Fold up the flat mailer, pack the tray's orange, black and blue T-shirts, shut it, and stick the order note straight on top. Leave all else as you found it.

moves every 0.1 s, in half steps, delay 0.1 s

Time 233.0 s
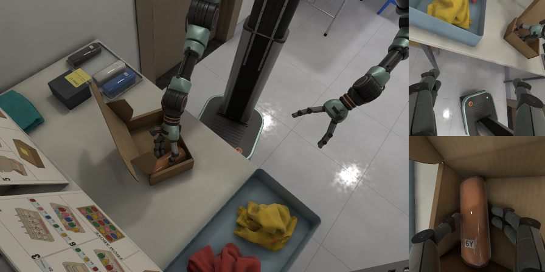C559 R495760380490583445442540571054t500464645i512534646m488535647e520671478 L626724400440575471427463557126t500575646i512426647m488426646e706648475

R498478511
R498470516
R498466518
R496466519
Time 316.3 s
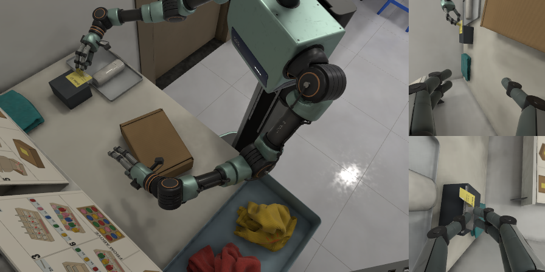C559 R402740469472532410490405469005t500480649i512501645m488502644e495698521 L460729357430544556535590472090t500554645i512447647m488447647e572715361

R505426502
R505430502t500517494
R504446500i500499500
hold
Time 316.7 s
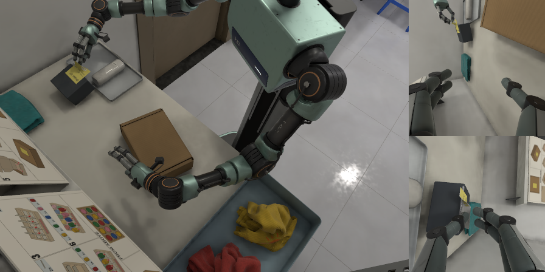C559 R402731470472532410490405469007t500477650i512501645m488502644e497697527 L461729357430544556535590472090t500554645i512447647m488447647e572715361

hold
Rt500519493i500499499m500499500
Ri500499499
Rt500519493
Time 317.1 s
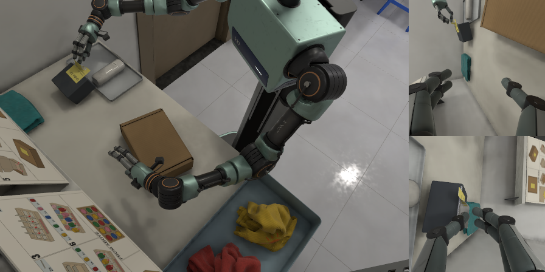C559 R402730470472532409490405470006t500478649i512500645m488502644e497697527 L461729357430544556535590472090t500554645i512447647m488447647e572715361

hold
hold
R506498504
R509510507
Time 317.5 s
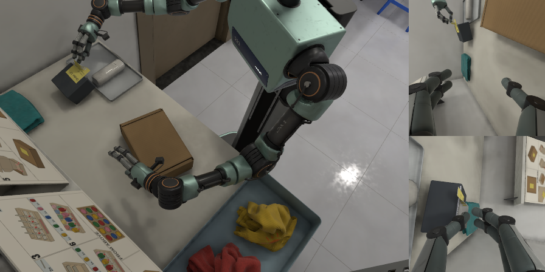C559 R402730470472531409491405470003t500481648i512499644m488501644e497697527 L461729357430544556534590472090t500554645i512447647m488447647e572715361

R510516509
R511522506t500503499i500501501m500502501
R508520503t500501500i500501501
R508518503
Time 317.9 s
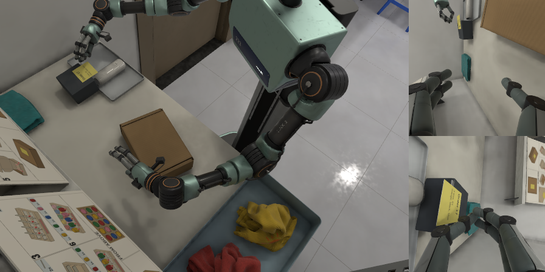C559 R403734471472531409491405470000t500492645i512501645m488503645e497697526 L461729357430544556534590472090t500554645i512447647m488447647e572715361

R508516503t500502499
R508514505
R508514503
R505514502
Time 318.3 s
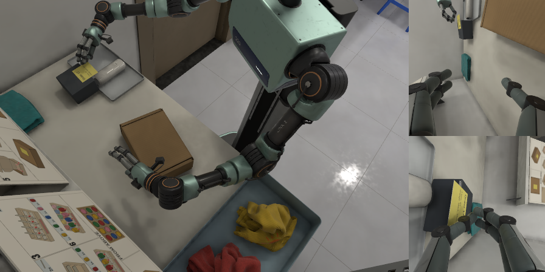C559 R404737472472531409491405470000t500492645i512502646m488503645e498698525 L461729357430544556534590472090t500554645i512447647m488447647e572715361

R505514502
R505512502
R507512502
R505512502
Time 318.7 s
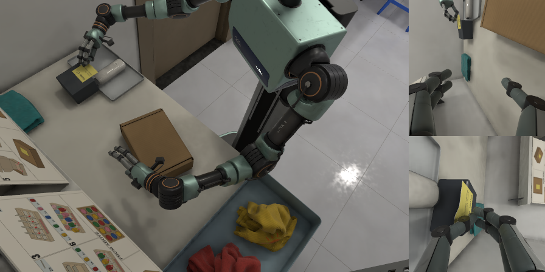C559 R405740473472531409491405470000t500492645i512502646m488503645e497698524 L461729357430544556534590472090t500554645i512447647m488447647e572715361

R505514502
R505516502
R504512500
Rt500501500i500498499m500498500
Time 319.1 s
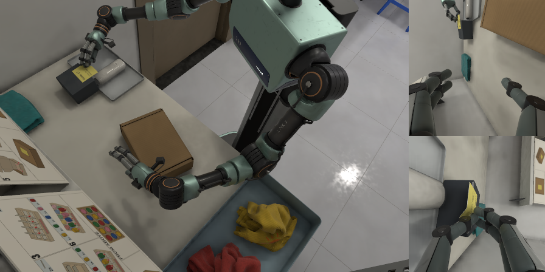C559 R405743473472531409491405470000t500495643i512503646m488504646e497699523 L461729357430544556534590472090t500554645i512447647m488447647e572715361

Rt500502499i500496498m500496499
hold
R502498499 L500498500504498499500t500504500i500496500m500497500
R503480503 L496502501519490488500t500512500i500488500m500488500
R504464509i500497499m500498499 L493506503536480477500t500520500i500482500m500482500
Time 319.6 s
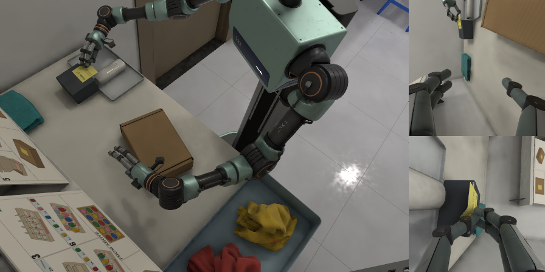C559 R405742474472531409491405470000t500494644i512502646m488503646e498699524 L460730357430543556538590479098t500558645i512443647m488443647e572715361

R507468519t500497500i500504500m500504500 L491508505545474472500t500515501i500486501m500486501
R508482527t500487502i500515501m500515501 L492508507547472471500i500490500m500490500
R510490531t500480502i500523501m500520501 L491508505547472471500t500504500
R508492531t500482502i500520501m500519501 L491510505547474471500
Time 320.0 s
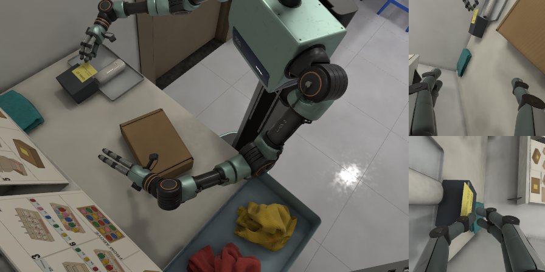C559 R406738479472531409491405470013t500483645i512513646m488514646e499697529 L458732359427539556556581516126t500574646i512427647m488426647e571715363

R508494531t500489500 L489510504546474469500
R507494529500502500500 L491508505546474469500
R507492529 L491508504547472471500
R508492527 L491508505547472471500
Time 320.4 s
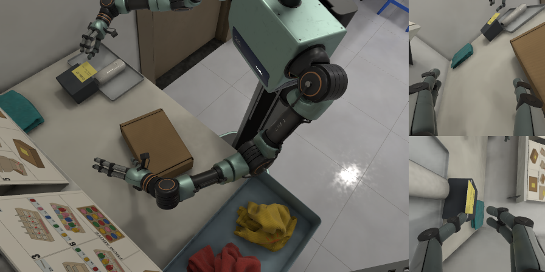C559 R407737485471531410490405470036t500473645i512525647m488525647e500695532 L455734360425536555565556552126t500576646i512426647m488426647e570715364

R506494517 L491508505547472471500
R505496507 L491508505545474472500t500499500
L491510505545474472500
L489508504547472471500
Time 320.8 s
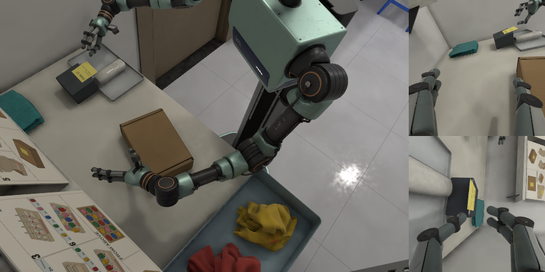C559 R408737488471531409490405470036t500473645i512526647m488526647e500694534 L453736361421534552560520578126t500575646i512426647m488426647e570716367

L491508505547472471500
L491506505543476473500
L497504503527484481500
L500498500510494494500
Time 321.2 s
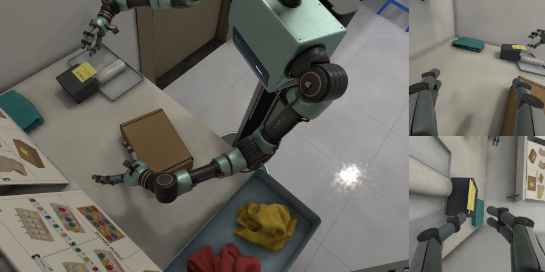C559 R408737488471531409490405470036t500473645i512526647m488526647e500694534 L451738362419534548547487587126t500575646i512426647m488426647e569716369

L502498499
hold
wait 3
R503496497 L504496499
hold
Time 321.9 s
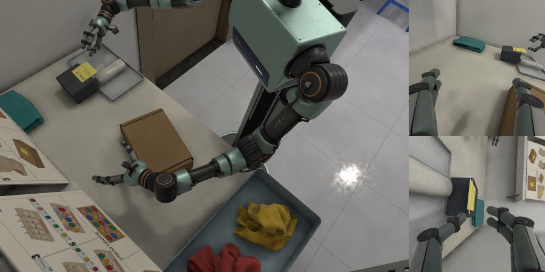C559 R408737488471531409490405470036t500473645i512526647m488526647e500694534 L450738362419534548546485588126t500575646i512426647m488426647e569716369

hold
hold
R503496497
R503496490 B501499498
R504498481500498500500 B501497496
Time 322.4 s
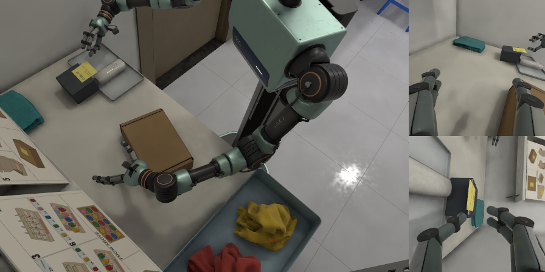C559 R408736487471531410490405470036t500473645i512526647m488526647e500694534 L450737362419534548546485588126t500575646i512426647m488426647e569716369

R505498474 B501495493
R505498468500496500500 B501493491
R506498461500494500500 B501491489
R507496450498494501500 L503496501 B501490487
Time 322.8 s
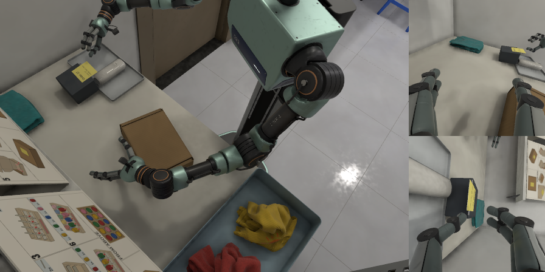C559 R408737487471531409490405470036t500473645i512526647m488526647e501695535 L447738367420534550548485587126t500575646i512426647m488426647e567716371

R508496443500494500500 B502489486
R509496439501494502500 B502487484
R507496431501494502500 B502486482
R507498429500492500500 B502486481
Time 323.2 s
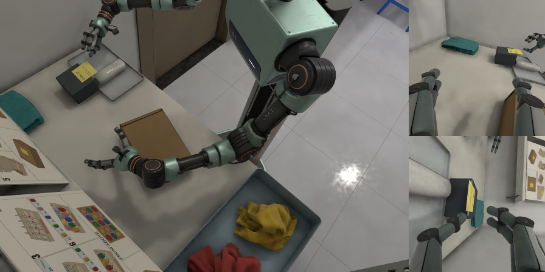C559 R408737487471531409491405470036t500473645i512526647m488526647e502699539 L440737378423534554552485584126t500575646i512426647m488426647e559716378

R509496424500492500500 B503485479
R511498423500492500500 L502498499 B502484479
R511496418500492500500 B502483478
R511496417500490500500 B502483478
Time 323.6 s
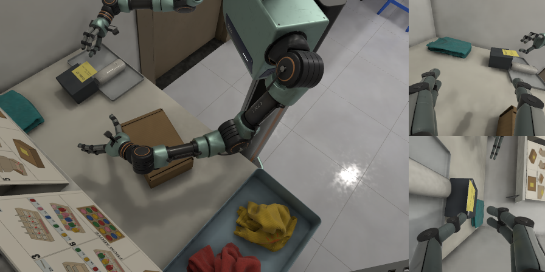C559 R408737487471531409490405470036t500473645i512526647m488526647e503703541 L434738391426534558556485581126t500575646i512426647m488426647e554716383

R511496417500490500500 B503483478
R509498417500490500500 B503483478
R508496420500492500500 B502483479
R510498421500492500500 B502484479
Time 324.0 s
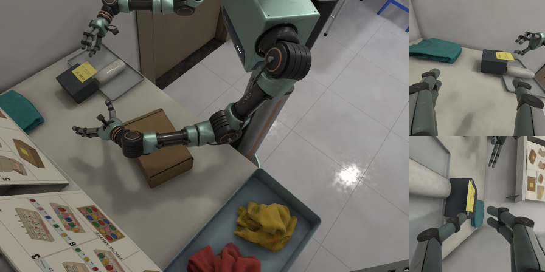C559 R408736487471531409490405471036t500473645i512526647m488526647e503707543 L426737407430534562562485577126t500575646i512426647m488426647e545716391

R512496425500492500500 B502485480
R509496430500492500500 B502486481
R508496432500492500500 B502486482
R507498440500494500500 B502487484
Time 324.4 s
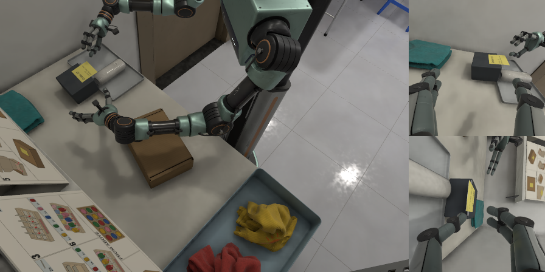C559 R408736487471531409490405471036t500473645i512526647m488526647e504710543 L421737423434534567566485573126t500575646i512426647m488426647e538716401

R506498444501494502500 B502489485
R505498453 B502490487
R506498461500496500500 B501492489
R507496467500496500500 B501493491
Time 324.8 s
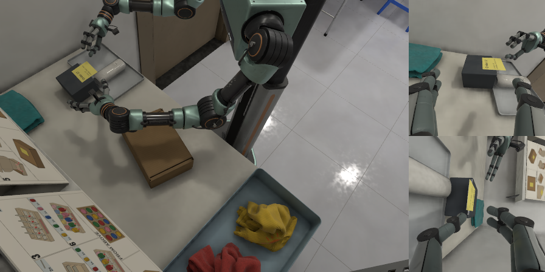C559 R408736487471531409491405471036t500473645i512526647m488526647e504711544 L417737433436534569569485571126t500575646i512426647m488426647e533716406

R505496474 B501495493
R504496483500498500500 B501497496
R501498491
hold
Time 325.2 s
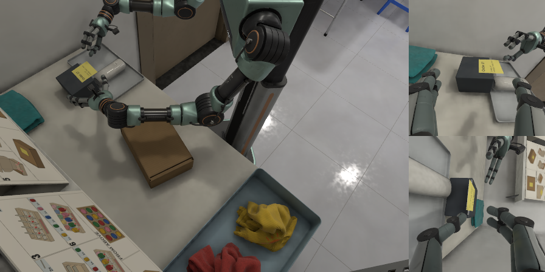C559 R408736487471531409491405471036t500473645i512526647m488526647e504711544 L416737437437534570570485570126t500575646i512426647m488426647e532716408

hold
hold
hold
L492522514
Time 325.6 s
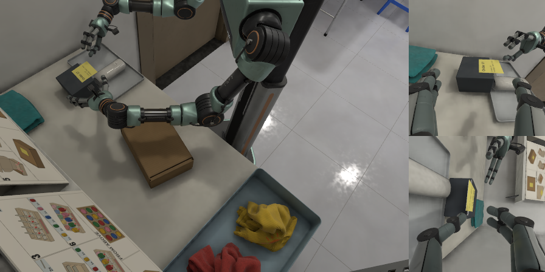C559 R408736487471531409491405471036t500473645i512526647m488526647e504711543 L416737437437534570570485570126t500575646i512426647m488426647e532716408

R502498499 L484544525t500499500i500501500m500501500
L479554534498498501500
L480552531
L482538526
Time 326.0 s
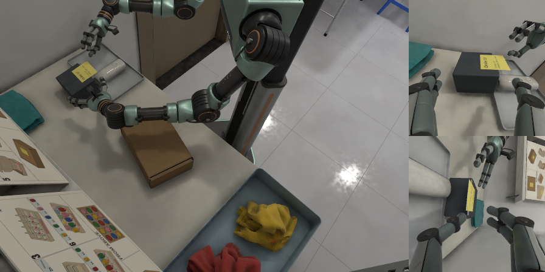C559 R408736487471531409491405471036t500473645i512526647m488526647e504711543 L412748443437534570570486570126t500574646i512427647m488427647e527714412

L485522521
L484512519
L486512518
L485510517
